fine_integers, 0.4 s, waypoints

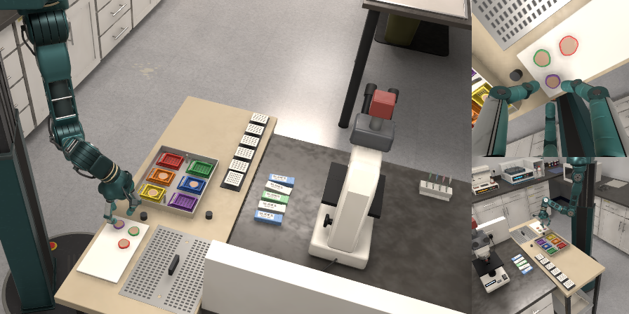R 225 -293 952, 0 1 -100, -100 3 0, 42, tips 0 -29 152, 25 15 152, -25 15 152. Base. Camera 240 -1376 2136, 22 72 -66, 97 -22 8
22548,-29341,95175,-21855,22492,77,4174,0,-2924,15228,2530,1461,15241,-2515,1452,15231,0,0,0

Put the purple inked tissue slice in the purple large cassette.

22222,-29883,95175,-21901,22538,98,4160,0,-2931,15225,2570,1410,15235,-2503,1430,15226,2,2,-1
